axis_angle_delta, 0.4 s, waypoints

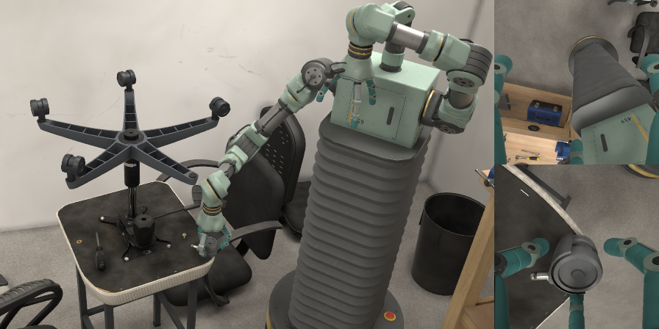R 428 -371 732, 0 0 -100, 42 91 0, 68, tips 0 -42 147, 36 21 147, -36 21 147. L 384 -8 1361, 0 0 -100, 0 -100 0, 142, tips 0 82 147, 71 -41 147, -71 -41 147. Camera 1857 393 2167, -75 -35 -56, -47 88 8

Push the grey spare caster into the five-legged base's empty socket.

right position: 0.0 0.0 0.0; rotation: -0.42 -0.68 -0.60 0.2; gripper: 4.4; thumb: 0.0 1.1 -0.2; index: -1.4 -0.8 -0.3; middle: 1.3 -0.7 -0.3
left position: 0.0 0.0 0.0; rotation: -0.69 -0.72 -0.09 0.1
